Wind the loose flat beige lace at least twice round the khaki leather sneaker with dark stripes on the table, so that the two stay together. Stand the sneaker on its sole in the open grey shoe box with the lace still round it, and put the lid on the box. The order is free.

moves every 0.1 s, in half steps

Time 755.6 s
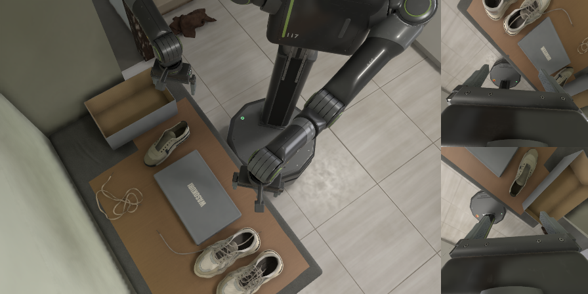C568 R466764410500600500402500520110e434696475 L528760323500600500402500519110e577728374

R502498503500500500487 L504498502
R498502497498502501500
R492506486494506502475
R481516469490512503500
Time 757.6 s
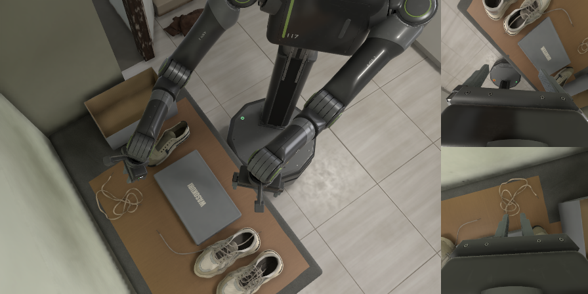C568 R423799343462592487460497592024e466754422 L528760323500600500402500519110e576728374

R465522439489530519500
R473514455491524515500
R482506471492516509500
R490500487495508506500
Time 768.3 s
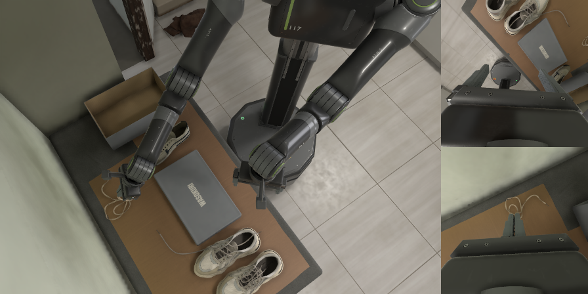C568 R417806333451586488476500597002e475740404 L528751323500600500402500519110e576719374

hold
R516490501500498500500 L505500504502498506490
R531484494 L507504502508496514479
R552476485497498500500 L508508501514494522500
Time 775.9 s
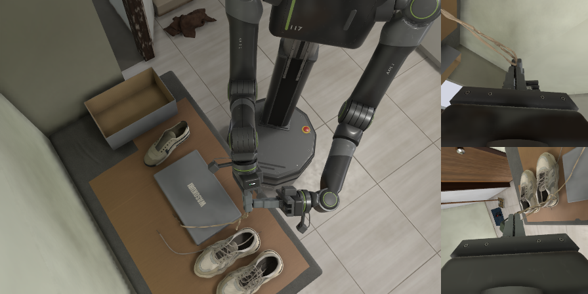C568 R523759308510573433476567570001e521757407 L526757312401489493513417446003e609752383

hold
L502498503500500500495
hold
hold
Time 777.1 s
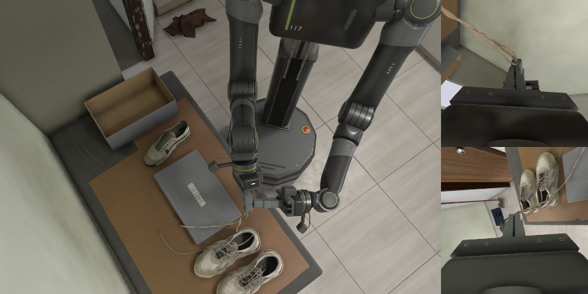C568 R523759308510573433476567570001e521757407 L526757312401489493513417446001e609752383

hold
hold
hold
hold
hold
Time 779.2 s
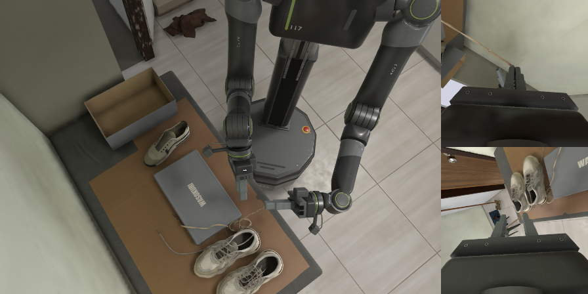C568 R517760321508578438485563576034e519761414 L537758310401493493510416446001e617754383

R458550583521520488500 L594514471498498484500
R457554581523520490500 L594514465499498483500
R457554581521520491500 L593514463501498482500
R457554581521522491500 L592514462503496480500
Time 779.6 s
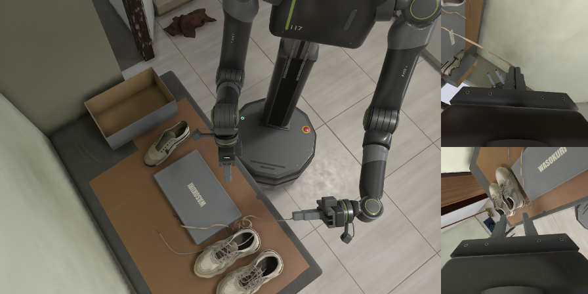C568 R507772339505586450502550587034e511766427 L557762303401506491499415447001e631753379

R458554583522522493500 L593516463503494480500
R458552583522522493500 L593516463501494479500
R455552583522522493500 L592514462501494479500
R455552583522522493500 L592514459502494476500
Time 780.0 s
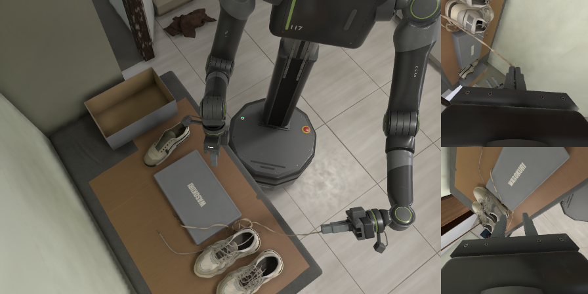C568 R498784357503593464520534592034e502768441 L578765294403522487489417445001e643749373

R455552583522524496500 L589516461502494476500
R457552581522524496500 L583514466500494477500
R458552583521524494500 L566512474500494480500
R456550584521526494500 L545506483499494486500
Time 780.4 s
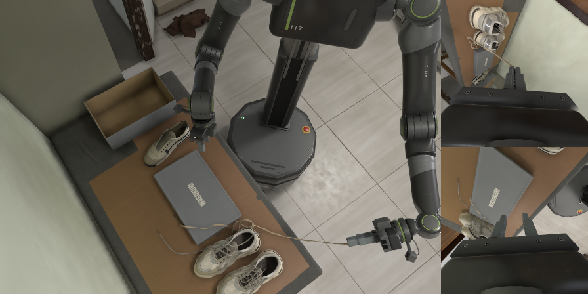C568 R488796375502598480538518591034e492766455 L596769286409538484477421444001e651742368

R455550583520526497500 L525502493498496491500
R455550583520526497500 L510500500499500496500
R457550581519526495500
R457550581516528495500
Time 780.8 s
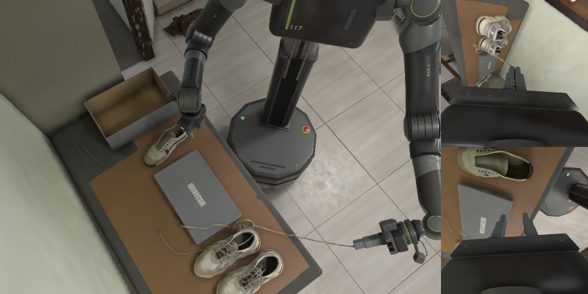C568 R478807393503600495556503583034e484762468 L600770284411542482474421444001e653741367

R460546579515528496500
R464542574513524497500 L500498503
R471534558510520497500
R481522540507514499500
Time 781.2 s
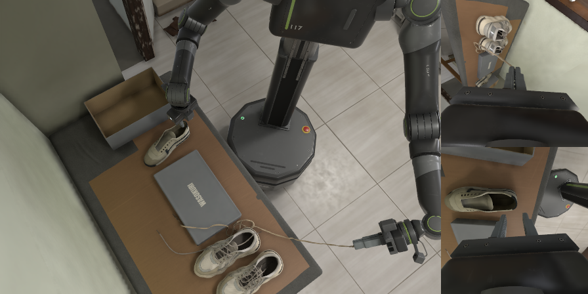C568 R470817408506600504571493570034e479757478 L599770284411542482474421444001e652741367

R490512523504508499500
R497504510
hold
hold
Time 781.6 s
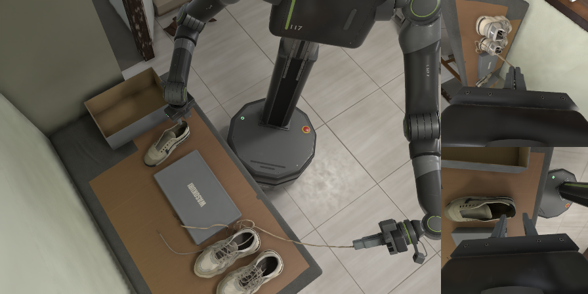C568 R469819411506600506573491567034e478756480 L599770284411542482474421444001e652741367

hold
hold
hold
hold
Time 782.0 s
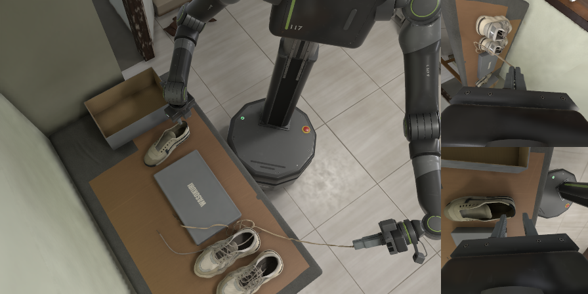C568 R469819411506600506573491567034e478756480 L599770284411542482474421444001e652741367

hold
hold
hold
hold
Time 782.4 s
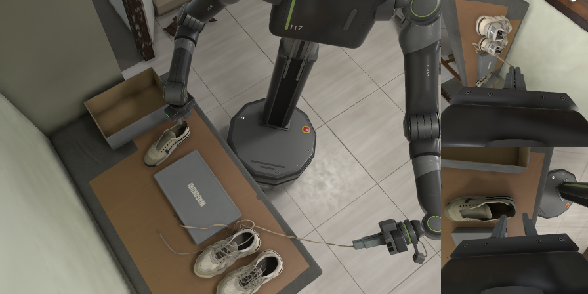C568 R469819411506600506573491568034e478756480 L599770284411542482474421444001e652741367

hold
hold
hold
hold
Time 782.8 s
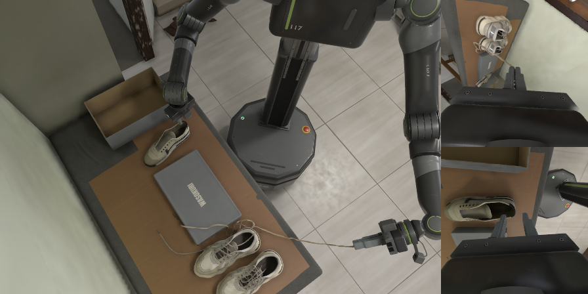C568 R469819411506600506573491568034e478756480 L599770284411542482474421444001e652741367

hold
hold
hold
hold
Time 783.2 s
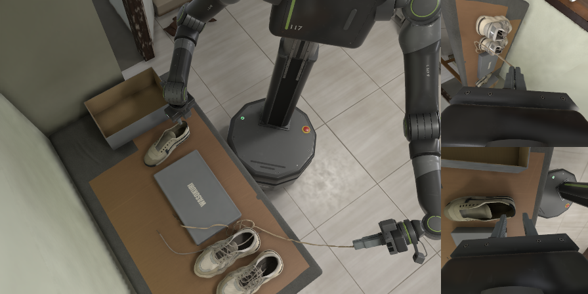C568 R469819411506600506573491568034e478756480 L599770284411542482474421444001e652741367

R501514502
R501530502
R502544503
R502552503500500500494
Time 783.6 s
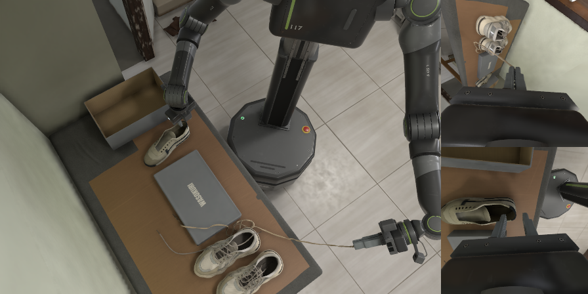C568 R469825411506600506573491568034e481758479 L599770284411542482474421444001e652741367

R504548505
R504538505498500501465
R502528503
R502518503
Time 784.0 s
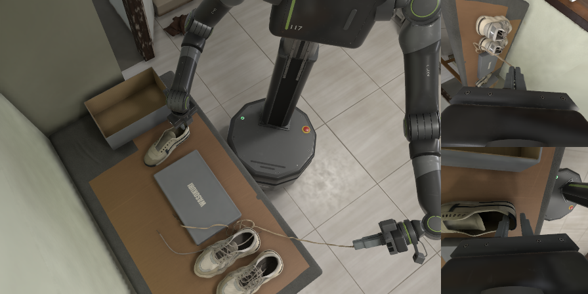C568 R469834412506600506573491568017e485761477 L599770284411542482474421444001e652741367

hold
hold
hold
R500502503
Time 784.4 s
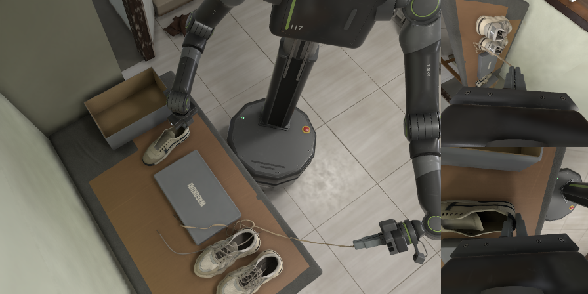C568 R470834412506600506573492568007e485761477 L600770284411542482475421444001e652741367

hold
hold
hold
hold
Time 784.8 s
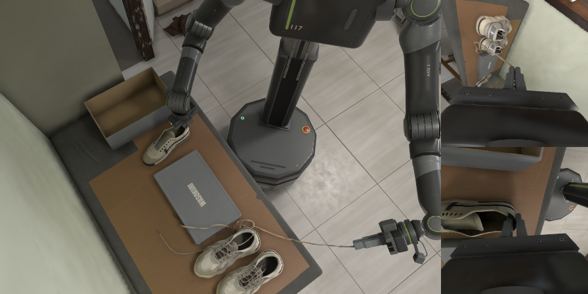C568 R470834412506600506573492568007e485761477 L599770284411542482475421444001e652741367

hold
hold
hold
hold
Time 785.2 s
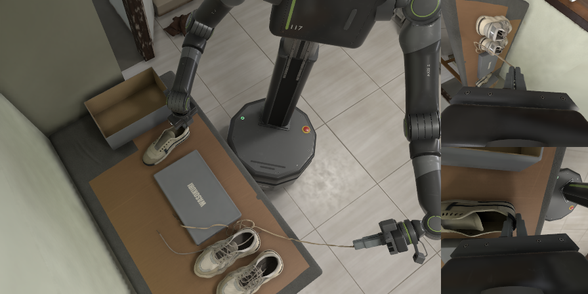C568 R470834412506600506573492568007e485761477 L599770284411542482475421444001e652741367

hold
hold
hold
hold
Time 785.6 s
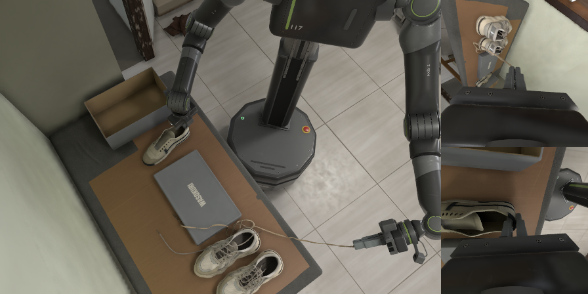C568 R470834412506600506573492568007e485761477 L599770284411542482475421444001e652741367

hold
hold
hold
R500496503
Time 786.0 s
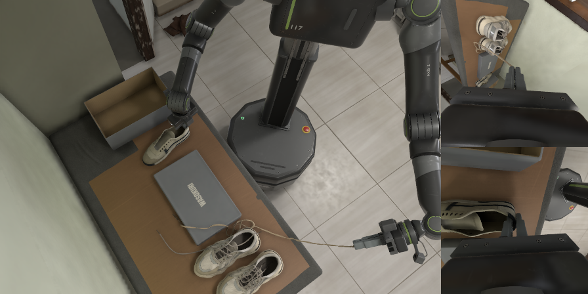C568 R470834412506600506573492568007e485761477 L599770284411542482475421444001e652741367

R500488503
R500470500495500504500
R500454497492498509500
R504446492490492510500
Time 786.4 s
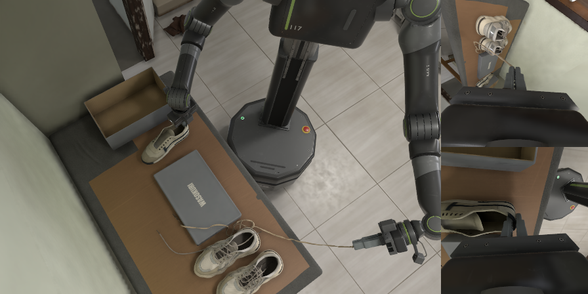C568 R469829411504600503573495568007e484760480 L599770284411542482474422444001e652741367

R509446483489484511500
R516452472489472511500
R523462464491464507500
R527466456492460506500
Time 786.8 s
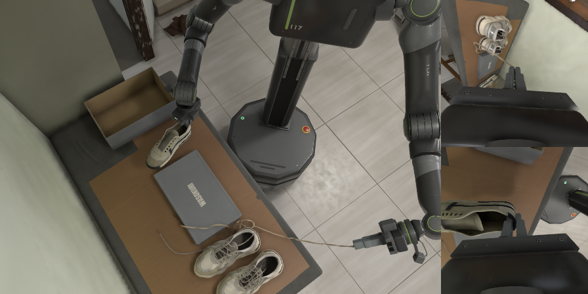C568 R473819406497600496558505581007e486760480 L599770284411542482474421444001e652741367

R530466454492456506500
R532466453492456506500
R533466451492456506500
R534464449491458507500
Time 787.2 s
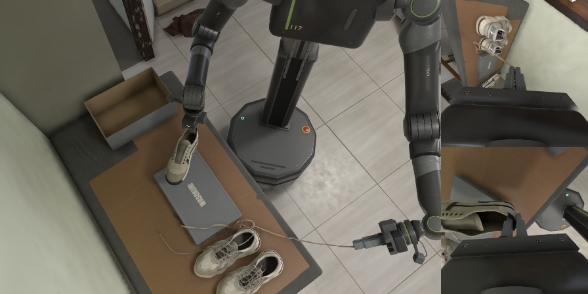C568 R479812395496599490527511596007e492764473 L599770284411542482474422444001e652741367

R536460445489458506500
R537458443489456506500
R539458442489456506500
R540458441489458506500
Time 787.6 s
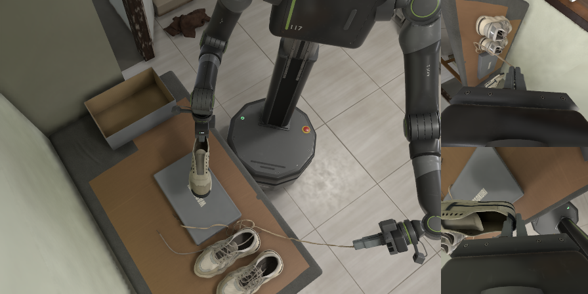C568 R488803382496598481494518598007e499768463 L599770284411542482474422444001e652741367

R542456440489458506500
R543454439489458506500
R545452437489456506500
R544452436489456506500
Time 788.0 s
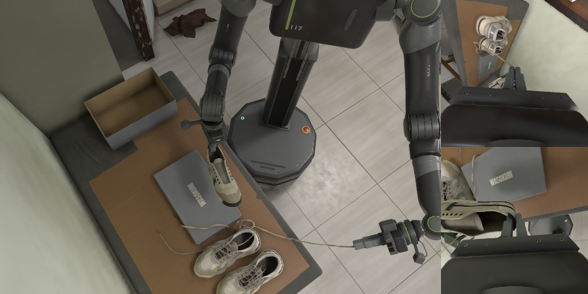C568 R497794368499597474461523589007e507769449 L599770284411542482475421444001e652741367

R544452436489458506500
R545452437489458506500
R546452439489458506500 L498496504
R546452439489458506500 L489496506
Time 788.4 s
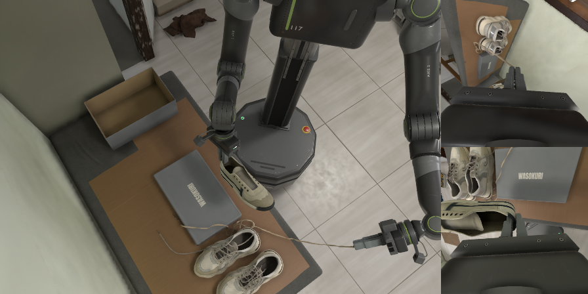C568 R507784353504595469433526570007e514768434 L599770284411542482475422444001e652741367

R546452439488458507500 L475494507499502498500
R545454440488458507500 L447492510500504497500
R543454444489458509500 L425490515500508497500
R536458449489460509500 L406488519500514497500
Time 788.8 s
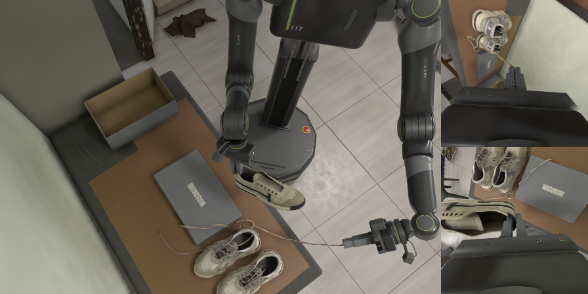C568 R518774340509593464413524542007e520764420 L589769286411543485472422444001e647742367

R531462456491466507500 L396486522500520500500
R523472467492476506500 L393486525500524500500
R515480481494486502500 L397486527501526502500
R508488494497492500500 L407486527500526503500
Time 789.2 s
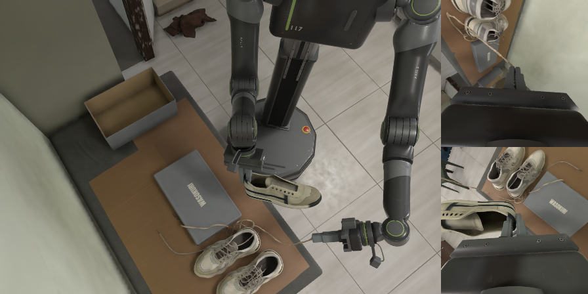C568 R523768331511592461405521523007e523760413 L566766290409542501463422450001e631737361

L421488526498524501500
L446490519500516500500
L468492514500510500500
L487494510
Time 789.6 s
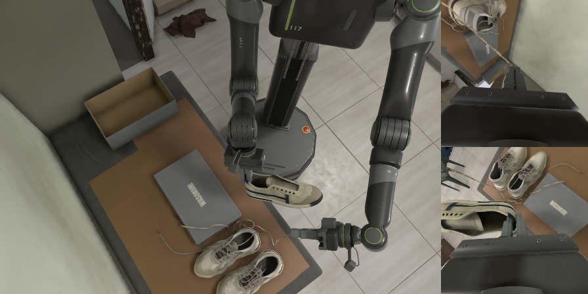C568 R523768331511591461405521521007e523760412 L553765293410542513457422455001e621728356

hold
hold
hold
hold
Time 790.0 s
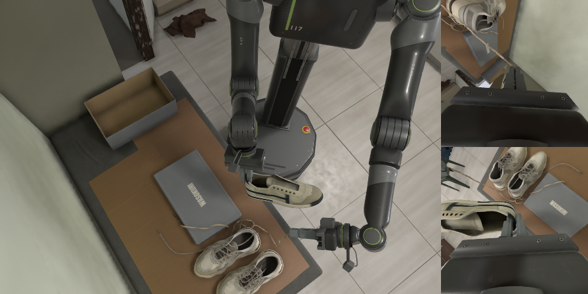C568 R523768331511592461405521521007e523760412 L553765293410542514457421456001e621728356

hold
R500498503 L501496507
L502496509
hold
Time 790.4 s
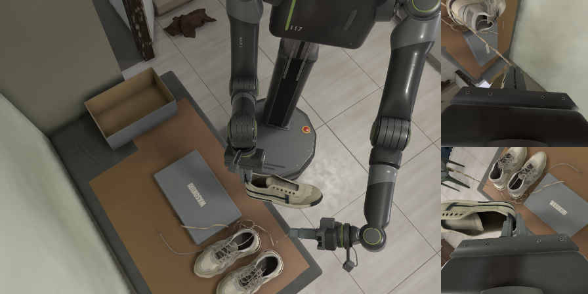C568 R523768331511592461405521522007e523760412 L553765293410542514457421456001e621728356

hold
L501496507
hold
hold
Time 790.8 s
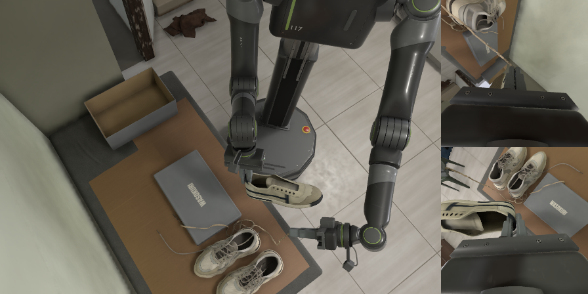C568 R523768331511592461405521522007e523760412 L553765293410542514457422455001e621729356

hold
L497484512499502498500
L492468516498504497500
L487446525496508498500
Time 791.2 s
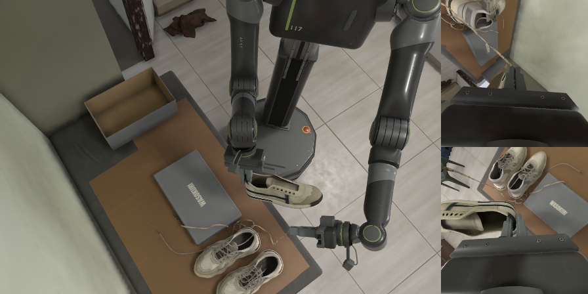C568 R523768331511592461405521522007e523760412 L552762294411543514455422457001e621730357

L481428535496510498500
L481420550496512498500
L481420563494512499500
L484428578497508502500
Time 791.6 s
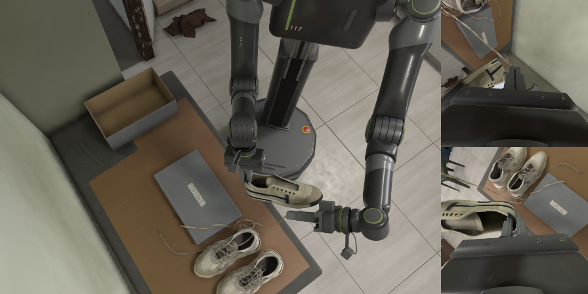C568 R523768331511592461405521522007e523760412 L548746304413545520451421464001e620735361

L489440587498504507500
L495456595499502511500
L500472601500500513500
L507492604502496516500
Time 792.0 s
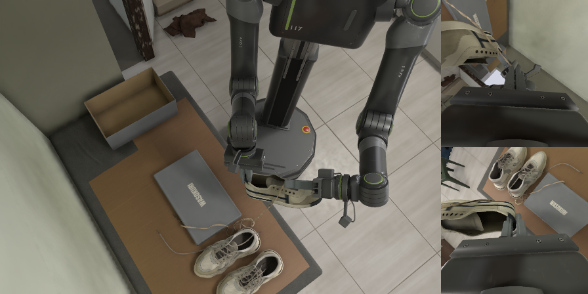C568 R523768331511592461405521522007e523760412 L546736324410540519456417465001e619748374

L511510600505492519500
L518528592505488519500
L524544583506486518500
L527562570508486517500
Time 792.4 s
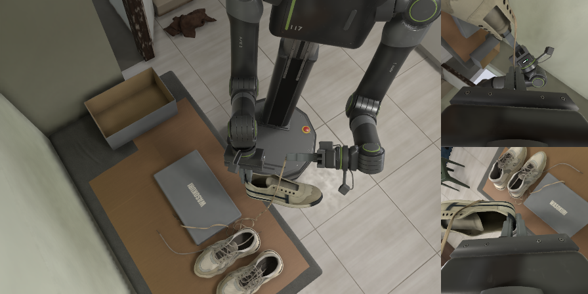C568 R523768331511592461405521521007e523760412 L550741344404527512471414459001e620763398

L530572555508484517500
L533582536508484517500
L531590517508484514500
L529592495509484508500
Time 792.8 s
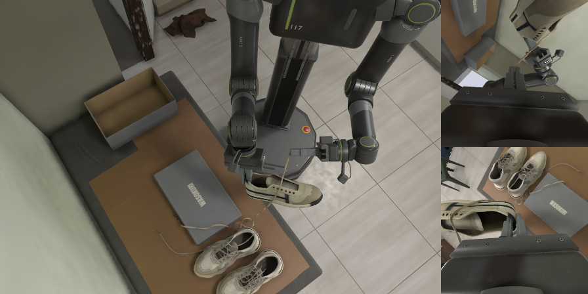C568 R523768332511591461405521521007e523760412 L557759352401514501487414451001e626769421

L529590475508486504500
L526584455507490499500
L521574438508492497500
R500498503 L514558423505496494500
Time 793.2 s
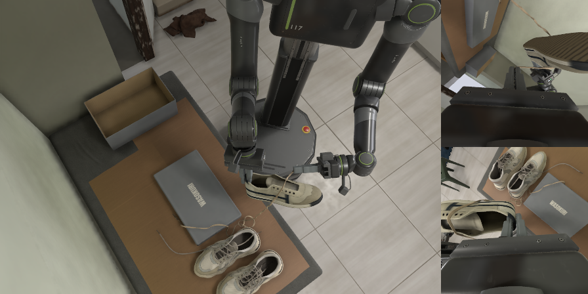C568 R523768331511591461405521521007e523760412 L562778342401513494492417445001e633769417

L507542414501500489500
L499522407499504486500
L493504406501508484500
L486482410499510483500
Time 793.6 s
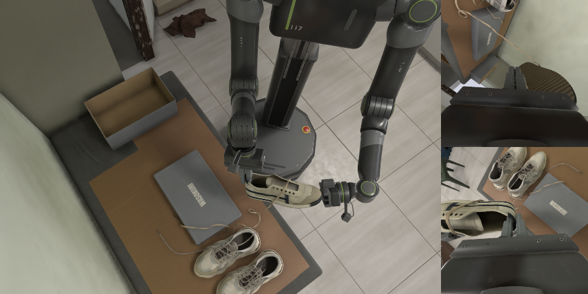C568 R523768331511592461405521522007e523760412 L562784321402522498483419444001e633762394

L481466416495512481500
L477448427495516481500
L474432437494516482500
L470420455492516483500
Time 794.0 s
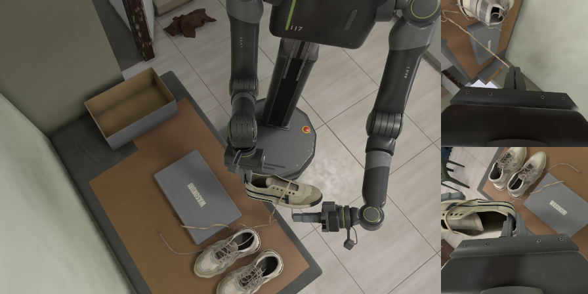C568 R523768331511592461405521522007e523760412 L558774304407535508466420450001e628747371

L469414473493518485500
L467406490491516489500
L468400502492514493500
L472396509494510499500
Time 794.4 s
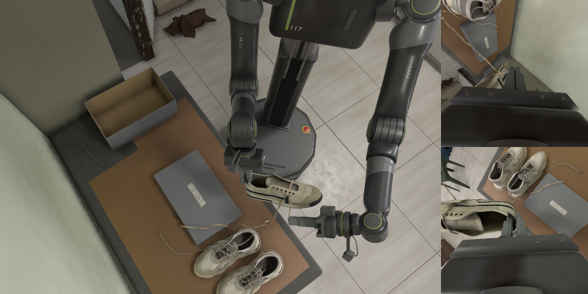C568 R523768331511591461405521522007e523760412 L551754300411543517454421459001e622736361

L474394512495504504500
L477394513496500508500
L477392510497498512500
L479390509497496512500
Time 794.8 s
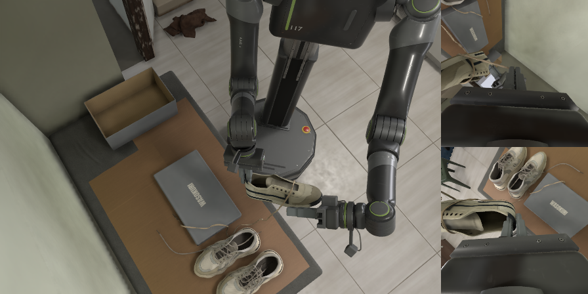C568 R523768331512591461405522522007e523760413 L545731302410540516457418462001e620732359

L477390510497496512500
L477390510498496514500
L477388510498498514500
L479390509497498512500
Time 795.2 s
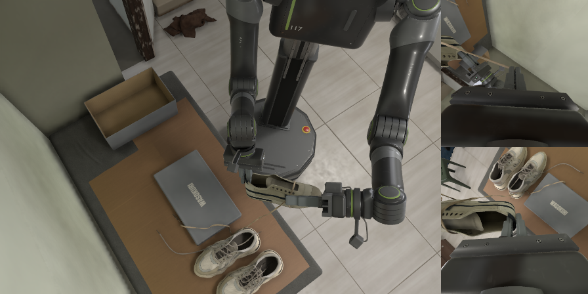C568 R523768331512591461405522522007e522760413 L540707303406531513466414463001e617725355

L479392509497496512500
L479392509499496511500
L479392509497496510500
L481390507498496507500
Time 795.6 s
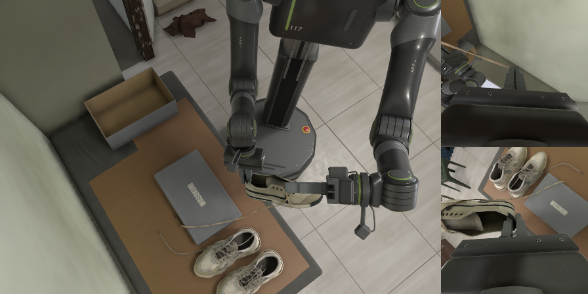C568 R523768331512591461405522522007e522760413 L535683304403524510474411463001e614715350

L482392509499496506500
L481392507499498506500
L481392507499498506500
L482392509499496506500
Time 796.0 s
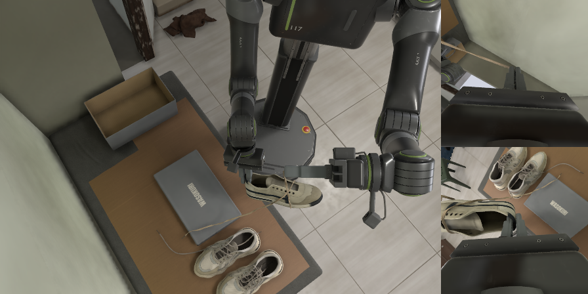C568 R523768331512591461405522522007e522760413 L531660305403521508478410463001e611699346

L482394509499496506500
L481392507498496507500
L481392507498496507500
L482392509499496506500
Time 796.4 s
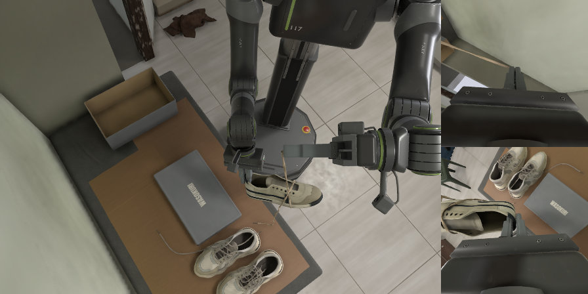C568 R523768331512591461405522522007e522760413 L526636306402517505482409464001e607681344

L483394508499496506500
L483400508499496506500
L486412508499496506500
L491436507
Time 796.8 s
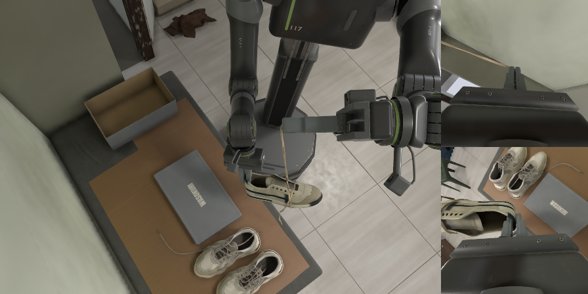C568 R523768331512591461405522522007e522760413 L522615307401514503486408463001e604661347

L495460506500498503500
L500480503
L502494503
hold
